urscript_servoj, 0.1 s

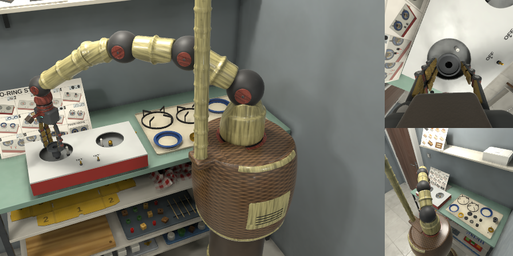R joints -53 62 18 44 0 57 108, 514 636 120, 0 -1 -100, -82 -57 1, 66. Torso joints 408. Base. Camera -943 639 1079, 76 -34 -55, -40 -92 1
servoj([-0.9206, 1.0740, 0.3076, 0.7729, -0.0013, 0.9865, 1.8891])
rq_move(127)
set_torso([0.408])
set_base([0.000, 0.000, 0.0000])

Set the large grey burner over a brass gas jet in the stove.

servoj([-0.9209, 1.0884, 0.3101, 0.7662, -0.0014, 0.9736, 1.8895])
rq_move(149)
set_base([0.000, 0.000, 0.0001])
